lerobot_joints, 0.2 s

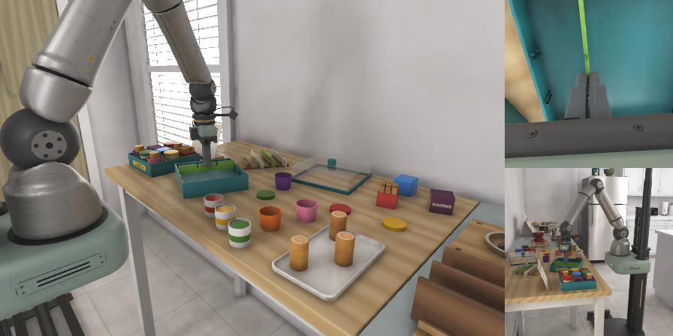R joints -1 26 19 118 -13 37 51, 462 129 58, 0 0 -100, -38 -92 0, 2. Torso joints 530. Base. Camera -38 -638 339, 63 71 -31, 74 -67 -1
{"j1.pos": -1.2, "j2.pos": 26.2, "j3.pos": 18.8, "j4.pos": 118.3, "j5.pos": -13.5, "j6.pos": 37.1, "j7.pos": 51.3, "grip.pos": 2, "t1.pos": 529.5, "forward.pos": 0.0, "left.pos": 0.0, "turn_left.pos": 0.0}

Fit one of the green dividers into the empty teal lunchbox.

{"j1.pos": -1.6, "j2.pos": 26.9, "j3.pos": 18.4, "j4.pos": 118.6, "j5.pos": -13.9, "j6.pos": 36.3, "j7.pos": 51.7, "grip.pos": 0, "t1.pos": 529.6, "forward.pos": 0.0, "left.pos": 0.2, "turn_left.pos": 0.0}
